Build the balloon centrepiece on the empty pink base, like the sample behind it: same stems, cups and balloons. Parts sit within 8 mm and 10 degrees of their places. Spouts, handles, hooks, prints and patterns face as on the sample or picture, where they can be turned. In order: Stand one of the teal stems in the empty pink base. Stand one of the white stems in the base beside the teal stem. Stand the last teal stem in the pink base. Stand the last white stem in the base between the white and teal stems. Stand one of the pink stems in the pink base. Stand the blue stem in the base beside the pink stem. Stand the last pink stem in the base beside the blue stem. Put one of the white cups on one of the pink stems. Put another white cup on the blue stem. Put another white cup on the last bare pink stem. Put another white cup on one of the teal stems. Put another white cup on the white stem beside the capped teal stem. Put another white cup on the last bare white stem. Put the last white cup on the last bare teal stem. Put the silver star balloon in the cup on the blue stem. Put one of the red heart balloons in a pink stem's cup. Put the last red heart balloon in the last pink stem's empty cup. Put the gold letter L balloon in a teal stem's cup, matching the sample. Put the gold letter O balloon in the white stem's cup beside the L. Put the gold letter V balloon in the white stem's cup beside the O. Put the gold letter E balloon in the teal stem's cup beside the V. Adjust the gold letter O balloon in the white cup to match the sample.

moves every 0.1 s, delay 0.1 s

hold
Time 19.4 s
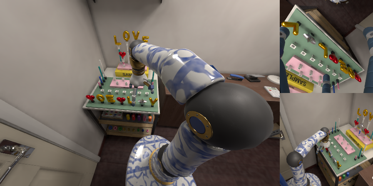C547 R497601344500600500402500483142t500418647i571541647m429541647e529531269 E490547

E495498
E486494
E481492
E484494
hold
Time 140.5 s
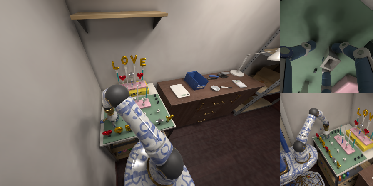C545 R441697353500600500476500597028t500469647i516509644m485509644e475570316 E486545

Ri486493492m514493492
Ri486494492m514495492
Ri486496492
hold
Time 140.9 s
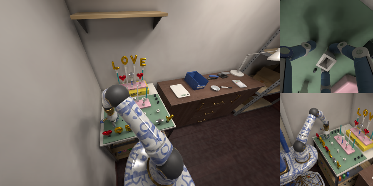C545 R441697353500600500476500597025t500469647i515506643m486505643e475570315 E486545

hold
R500492499
R501482499
R503472503
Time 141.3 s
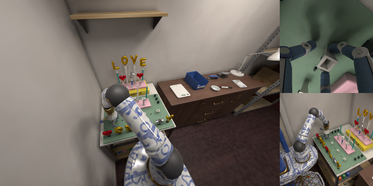C545 R441694353500600500476500597025t500469647i515505642m486504642e476569315 E486545

R505465510499500500500
R507460518
R508457523
R508456526499500499500
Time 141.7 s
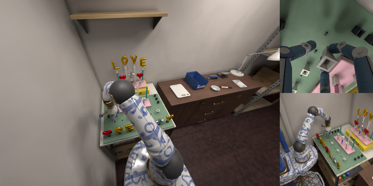C545 R443681357500600500476500597025t500469647i515505642m485504642e482561313 E486545

R508457529
R507459532499500500500
R505461533499500500500
R504462535
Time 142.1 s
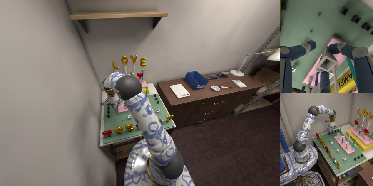C545 R447660372500600498476502597025t500469647i515505642m485504642e488558314 E486545

R504463536499500499500
R504465537
R503467537
R501472533
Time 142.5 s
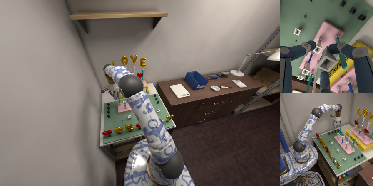C545 R448644387501600497476503597025t500469647i515505642m485504642e490562321 E486545

R500479528
R500491520500499500500
R500500512
R500503506500500500500
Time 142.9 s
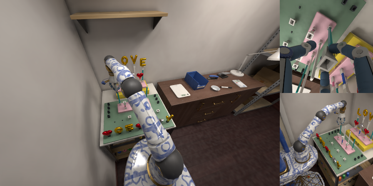C545 R449637397501600497475503597025t500469647i515505642m485504642e489572329 E486545

hold
hold
hold
R499507501501499500500
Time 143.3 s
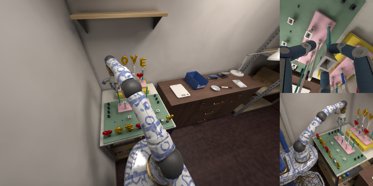C545 R449637399501600497475504597025t500469647i515505642m485504642e489574330 E486545

R498514501502499500500
R498516501502499499500
R499513500
R500512500
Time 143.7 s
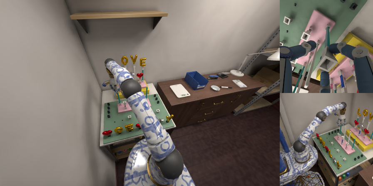C545 R448643399502600499474502597025t500469647i515505642m485504642e488574330 E486545

R500512500
R500512500
R500513500500500501500
R500511500
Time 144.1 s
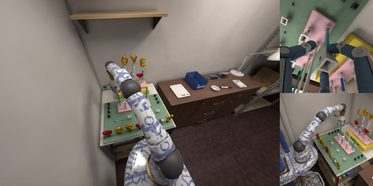C545 R448647400502600499474501597024t500469647i515503641m486502641e488574330 E486545

R500506500500500500500
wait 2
R500503500i493500498m507500498
R500502500i499500500m501500500
R500502500t500499500i501501500m499501500
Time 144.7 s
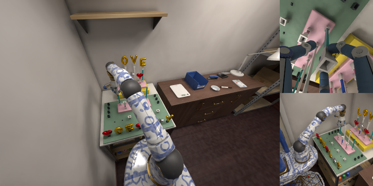C545 R448648400501600500474501597024t500469647i515502641m485501641e488574330 E486545

R500501500t500498500i501501500m499501500
R500499500t500497500i501502500m499502500
R500497500t500496500i502502500m498502500
R500495500t500494500i511510503m488510503
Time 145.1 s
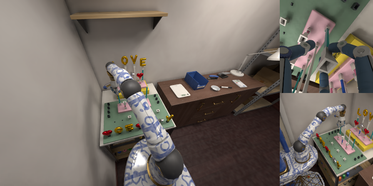C545 R448648399502600499474501597029t500467647i517504641m483503641e488574330 E486545

R500492500t500497500i512511504m487512504
R500483500t500499500i511510504m489511504
R501476499t500501500i506506503m494507503
R502474494i503504502m497504502
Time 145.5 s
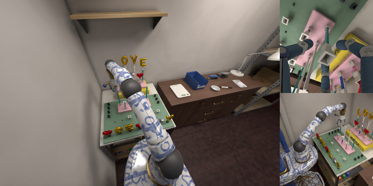C545 R448643399502600499474501597052t500463647i529515645m471514645e488574330 E486545

R505477487
R510490473
R515507460i501501500m500501500
R519519455500501500500
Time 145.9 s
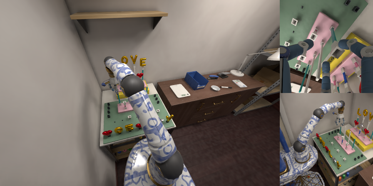C545 R451637391501600500474501596055t500464647i530517647m469517647e491564324 E486545

R521526457
R522533463
R523538468499500500500
R523542472
